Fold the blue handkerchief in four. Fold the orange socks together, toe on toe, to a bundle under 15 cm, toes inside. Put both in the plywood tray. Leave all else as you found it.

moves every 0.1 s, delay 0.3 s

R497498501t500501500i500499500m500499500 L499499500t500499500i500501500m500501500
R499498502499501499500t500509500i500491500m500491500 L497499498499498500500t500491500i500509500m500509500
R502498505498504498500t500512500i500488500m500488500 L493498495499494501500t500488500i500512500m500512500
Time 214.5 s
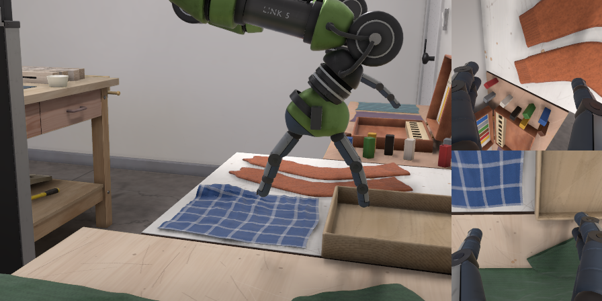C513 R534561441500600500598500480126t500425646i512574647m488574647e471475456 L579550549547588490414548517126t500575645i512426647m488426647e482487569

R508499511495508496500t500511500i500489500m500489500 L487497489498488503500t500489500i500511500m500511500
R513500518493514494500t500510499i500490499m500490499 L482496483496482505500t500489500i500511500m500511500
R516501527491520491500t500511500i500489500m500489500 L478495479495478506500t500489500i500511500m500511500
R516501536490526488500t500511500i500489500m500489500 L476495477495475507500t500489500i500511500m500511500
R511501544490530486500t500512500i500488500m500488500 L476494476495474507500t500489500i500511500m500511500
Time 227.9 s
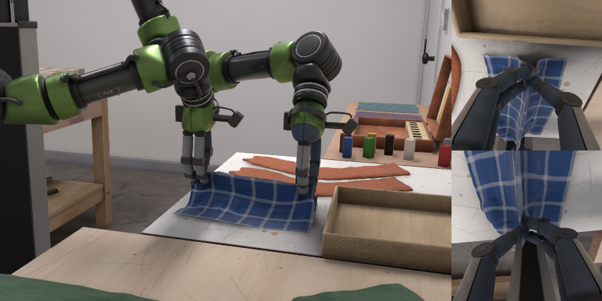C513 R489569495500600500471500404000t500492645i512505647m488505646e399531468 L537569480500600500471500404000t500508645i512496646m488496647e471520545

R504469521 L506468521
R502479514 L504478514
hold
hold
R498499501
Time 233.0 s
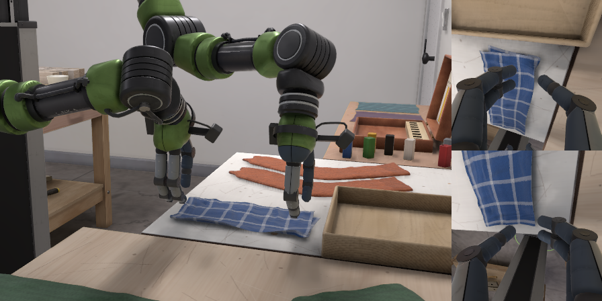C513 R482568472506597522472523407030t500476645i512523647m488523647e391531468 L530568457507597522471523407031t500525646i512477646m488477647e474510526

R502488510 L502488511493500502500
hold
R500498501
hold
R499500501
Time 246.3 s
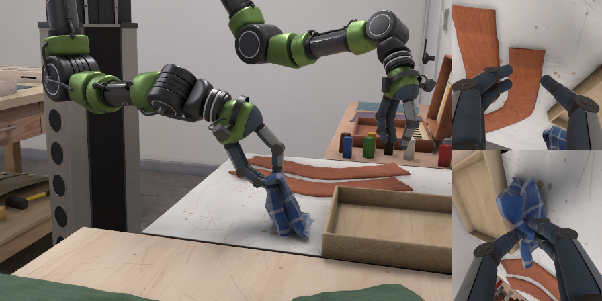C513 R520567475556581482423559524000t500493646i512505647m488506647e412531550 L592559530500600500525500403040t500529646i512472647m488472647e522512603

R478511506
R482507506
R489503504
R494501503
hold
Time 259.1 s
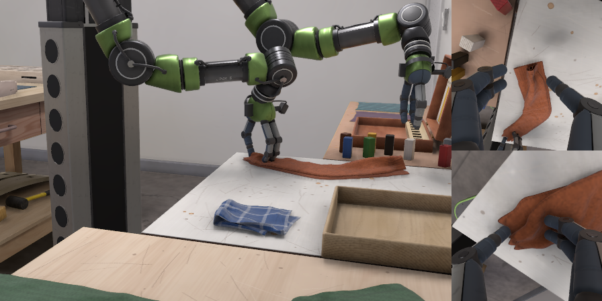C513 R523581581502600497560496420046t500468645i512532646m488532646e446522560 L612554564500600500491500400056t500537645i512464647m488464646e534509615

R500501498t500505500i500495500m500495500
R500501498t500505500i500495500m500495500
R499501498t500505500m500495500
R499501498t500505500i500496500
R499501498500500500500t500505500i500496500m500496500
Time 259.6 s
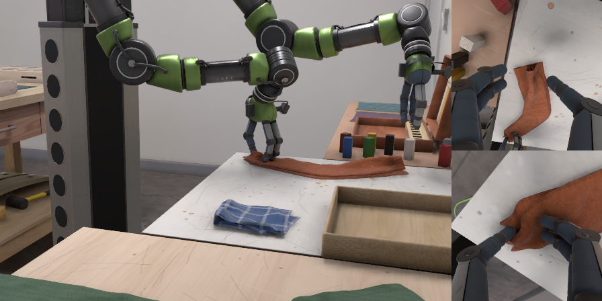C513 R524581581502600497560497420033t500476645i512526646m488526646e447522560 L612554564500600500491500400056t500537645i512464647m488464646e535509615

R500501498t500505500i500496500m500496500
R500501498t500505500i500496500m500496500
R500501498t500505500i500496500m500496500
R500501498t500505500i500496500m500496500
R500501498t500505500i500496500m500496500
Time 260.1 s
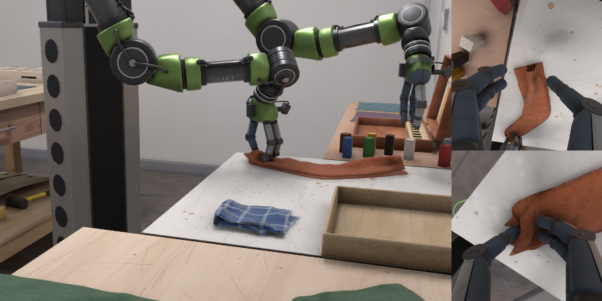C513 R524581580502600497560496420020t500483645i512521646m488521646e447522559 L612554564500600500491500400056t500537645i512464647m488464646e535509615

Rt500505500i500496500m500496500
R499501499500500499500t500505500i500496501m500496501
Rt500505500i500496501m500496501
R498500499500500497500t500506500i500495500m500495500
R499494499500500496500t500506500i500494500m500494500
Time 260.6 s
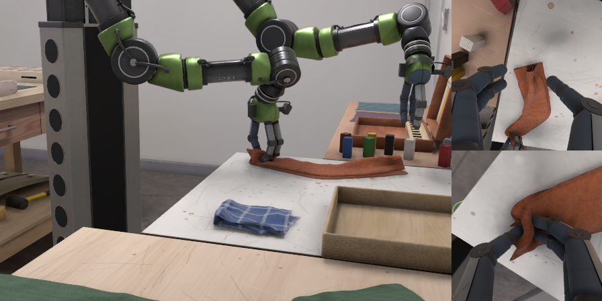C513 R525581579502600497560496420009t500490646i512516646m488517646e448521559 L612554564500600500491500400056t500537645i512464647m488464646e535509615

R500486497500501493500i500494499m500494499
R502476496499502491500t500504499i500494499m500493499
R504469494499502489500i500493499m500493499
R506465492498502487500
R509465489498502486500i500492499m500493499
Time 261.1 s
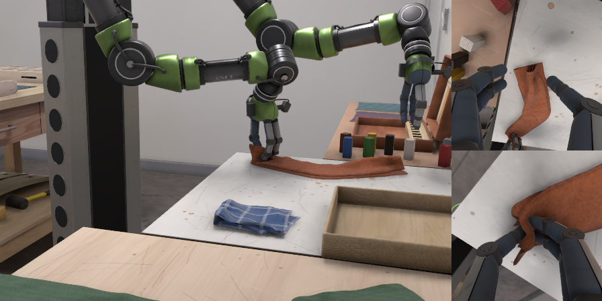C513 R525580578506600497560494420000t500495647i512512647m488513647e445523559 L612554564500600500491500400056t500537645i512464647m488464646e535509615

R514467483498503487500i500492499m500493499
R520470477498503489500i500497498m500492499
R527474471497503492500i500495498m500494499
R532480468497503495500t500512495i500490496m500492496
R535490470496504500500t500517491i500485494m500488493
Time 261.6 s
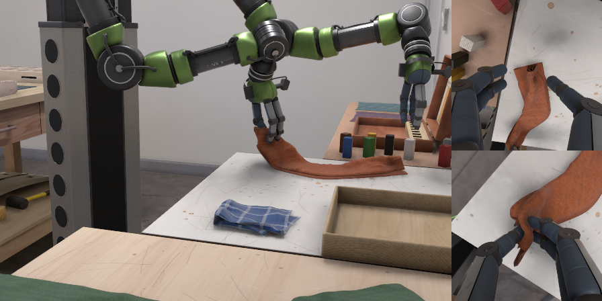C513 R529566574524597494555481418000t500494648i512509649m488508648e440525558 L612554564500600500491500400056t500537645i512464647m488464646e535509615

R536501474496504504500t500521488i500482492m500485492
R535512480496503507500
R533520485497503508500
R532525488497503507500t500520489
R530527491498502505500
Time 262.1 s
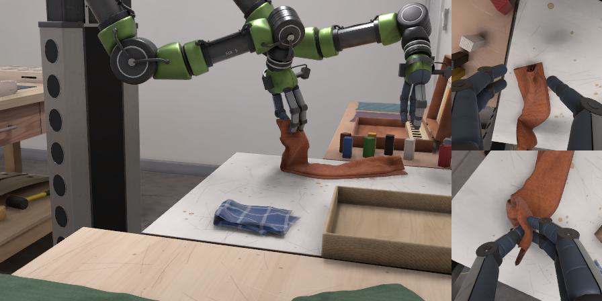C513 R543559562529595488549475417000t500495647i512508648m488507648e451520555 L612554564500600500491500400056t500537645i512464647m488464646e535509615

R526526492498502503500
R521524494498502501500
R516520495
R512516496
R506509498499500499500
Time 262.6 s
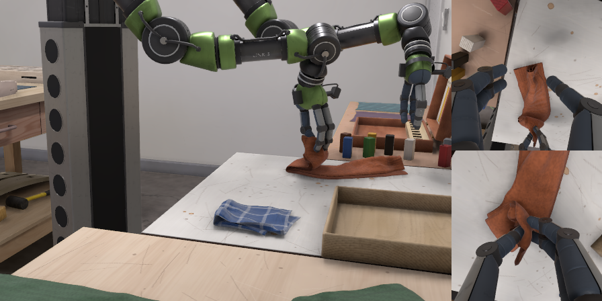C513 R556570557518597484549476416000t500495647i512508648m488507648e468508554 L612554564500600500491500400056t500537645i512464647m488464646e534509615

R502504499
hold
hold
hold
R501498499i500483492 L499498500
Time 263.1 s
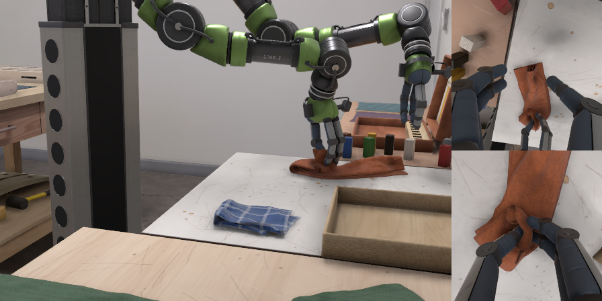C513 R562576555518597482548475416000t500495647i512508648m488507648e475502553 L612554564500600500491500400056t500537645i512464647m488464646e534509615

R503497499t500511493i500491494m500493495
R506496498t500493498i500505498m500507499
R506496498t500482499i500515499m500516500 L498498500
R507493497500502500500t500480500i500517500m500518500
R505488498501503500500i500513500m500513500
R503477497502508501500t500494500i500505500m500505500
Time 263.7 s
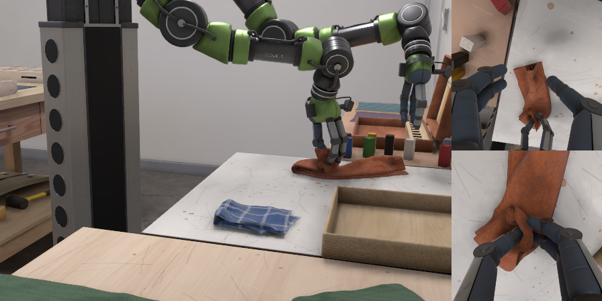C513 R563576555518597481548475416000t500492645i512510646m488509646e476500553 L612554564500600500491500400056t500537645i512464647m488464646e534509615

R499467495504514501500
R488465484505520502500
R475470472507524502500
R464477460507527502500
R457483452507528502500 L498499499500501500500
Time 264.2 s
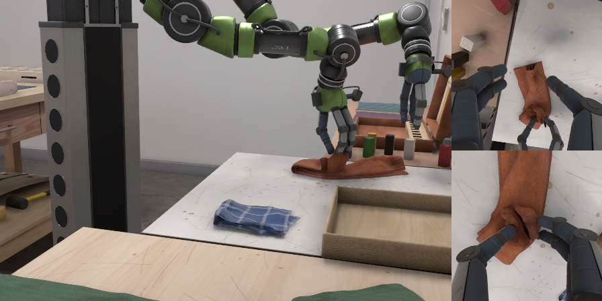C513 R565568553515597482538478410032t500475646i512524647m488524647e478498552 L612554564500600500491499400056t500537645i512464647m488464646e534509615

R454486449507528502500 L495503499500509500500
R453488448508528503500 L491508498500518500500
R453489448508527503500 L487513498500528500500
R453489448507527503500 L484516497500534500500
R455489450507526502500 L482518496500538500500
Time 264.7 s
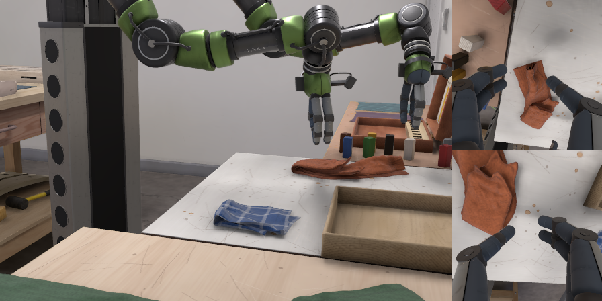C513 R550559536507599488502488401032t500475646i512524647m488524647e464510544 L612555563500600500486499401056t500537645i512464647m488464646e535509615

R459490454506525502500 L482519496500539500500
R467492464505520502500 L482519496500539500500
R476494474503514502500 L483519496500538500500
R486496486502508501500 L485522496500532500500
L488525498500525500500
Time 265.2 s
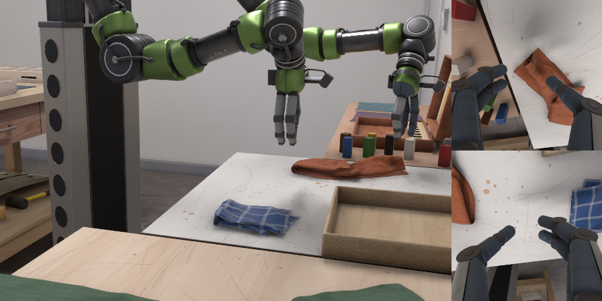C513 R532555515501600498465498407032t500475646i512524647m488524647e449518536 L605562562500600500440500420056t500537645i512464647m488464646e537506613

L492529499500515500500
L495531499
L497528500
L498520500
L498515501
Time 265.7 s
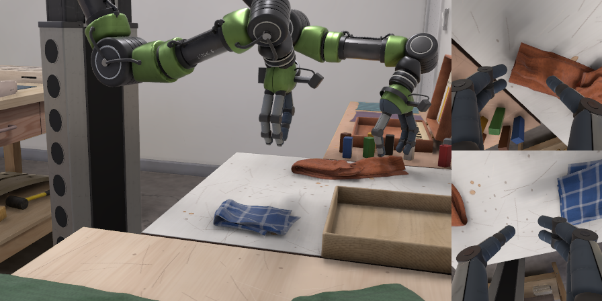C513 R527554511500600500455500410032t500475646i512524647m488524647e445520534 L601573561500600500414500449056t500537645i512464647m488464646e539502609

L498511501
hold
hold
hold
Lt500500501
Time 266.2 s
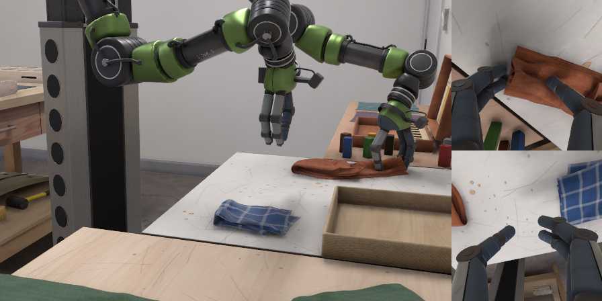C513 R527554511500600500456500410032t500475646i512524647m488524647e445520534 L600581561500600500414500450056t500537645i512464647m488464646e542499607

hold
L498502501
R499499500 Lt500495500i500505499m500505500
R499498500 L497501500i500505500
Lt500495500i500505500
L497501500t500495500i500505500m500505500
L497501500t500495500i500505500m500505500
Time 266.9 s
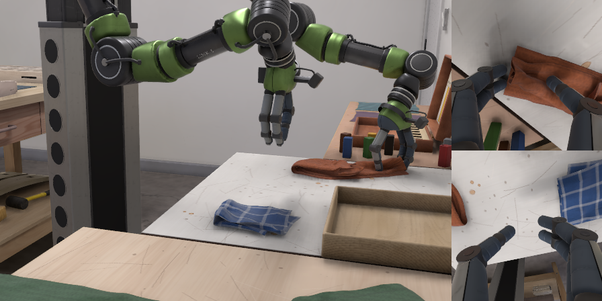C513 R527554511500600500456500410032t500475646i512524647m488524647e446520534 L600581561499600499414499450055t500537645i512465647m488465646e542498607

L496501500t500495500i500505500
L496501500t500495500i500505500m500504500
L496501500i500505500m500504500
L497501500t500495500i500505500m500504500
L497501500i500505500m500504500
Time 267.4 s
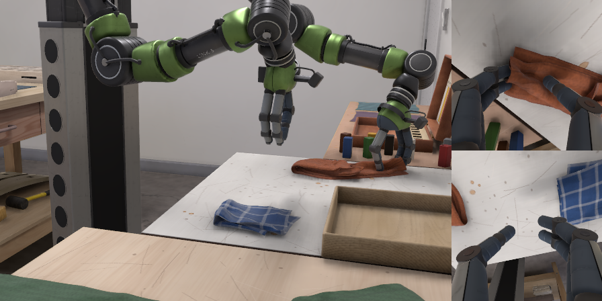C513 R527554510500600500456500410032t500475646i512524647m488524647e446520534 L600581560499600500414499450043t500532645i512472647m488471646e541499607

L497501500t500495500i500505500m500504500
L496501500i500505500m500504500
R498500498500503500500 L496501500t500496500i500505500m500504500
R497502495500509500500 L496501500t500496500i500505500m500504500
R496503492500516500500 Lt500496500i500505500m500504500
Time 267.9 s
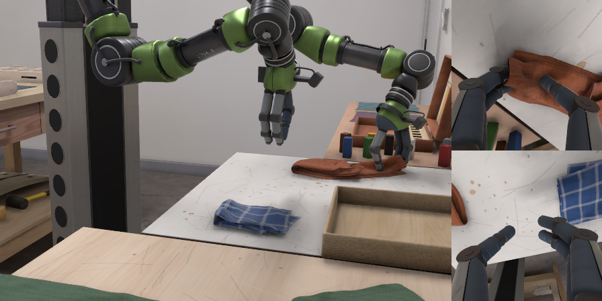C513 R527554510500600500456500410032t500475646i512524647m488524647e446520534 L599581560499600500414499450032t500527645i512480647m488477646e541500607

R496503490500520500500 L496501500t500496500i500506500m500504500
R495502489500522500500 L496501500t500496500i500506499m500504500
R495502489500523500500 L496501500t500496500i500506499m500504500
R495502489500523499500 Lt500496500i500506499m500505500
R495502489500523499500 L497501500t500496500i500505500m500505500
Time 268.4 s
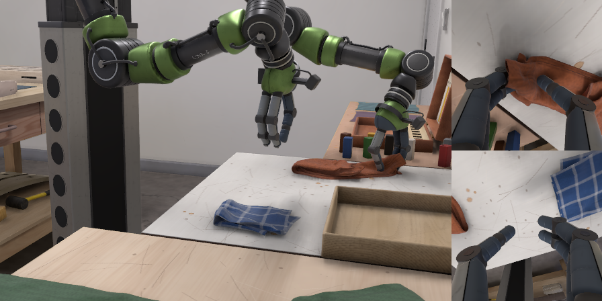C513 R526554508500600500443500418032t500475646i512524647m488524647e443521535 L598581559500600500414500450021t500523645i512486647m488483646e540501607

R495502489499522500500 Lt500496500i500504500m500505500
R495502489499522500500 Lt500496500i500505500m500505500
R495502488499523500500 L497498501500501498500t500496500i500505500m500505500
R495503488500523500500 L495491500500502496500t500498501i500506500m500505500
R496502488500523499500 L492481499500505492500t500501500m500506499
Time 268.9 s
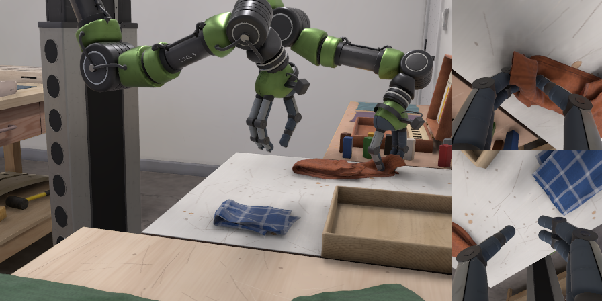C513 R525555503500600500419500441032t500475646i512524647m488524647e439523536 L597581559500600500414500450011t500518645i512493647m488489647e539502607

R495502489500523499500 L488470498500507488500m500506499
R494502489500523500500 L484463498499509484500m500506499
R494502489499522500500 L480461498499510482500t500496499i500503498m500502499
R495501489499522500500 L475463496499511481500t500490497i500508496m500505497
R495502489499522500500 L469466494499511480500t500484494i500512494m500509495
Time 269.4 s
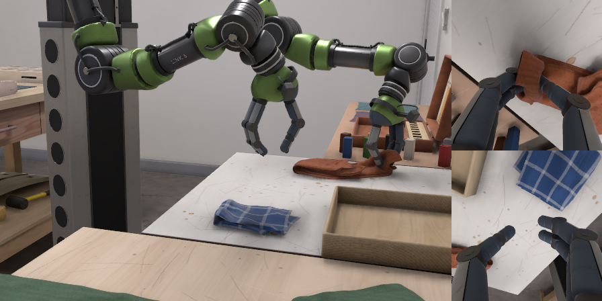C513 R523557499500600500405500467032t500475646i512524647m488524647e435525537 L596578559505600499412504453005t500518646i512498648m488494647e532508609

R495502489500523500500 L462471492499511480500t500483493i500513493m500511494
R495503489500523499500 L456475491500512480500
R495502489500522499500 L453481492501512481500
R495502489499521500500 L452489493502512482500
R496501491499517500500 L454500497502512483500t500485494
